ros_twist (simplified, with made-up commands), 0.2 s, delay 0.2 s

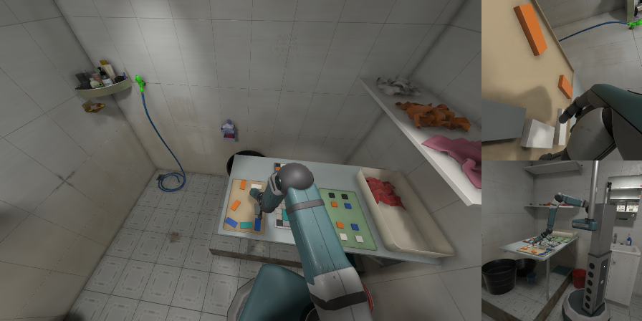R 507 370 900, 56 -11 -82, 22 98 1, 34, tips 15 13 124, 15 81 125, 6 44 74. Base. Camera 8 213 1790, 58 34 -74, 50 -86 0

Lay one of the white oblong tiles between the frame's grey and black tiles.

twist: {linear: {x: 0.004, y: 0.003, z: -0.049}, angular: {x: 0.00, y: 0.00, z: 0.00}}
gripper: {position: 0.033}
thumb: {thumb_x: 0.000, thumb_y: 0.013, thumb_z: 0.000}
index: {index_x: 0.000, index_y: -0.013, index_z: 0.000}
middle: {middle_x: 0.000, middle_y: 0.000, middle_z: 0.000}
cmd_vel: {linear: {x: 0.000, y: 0.000}, angular: {z: 0.00}}
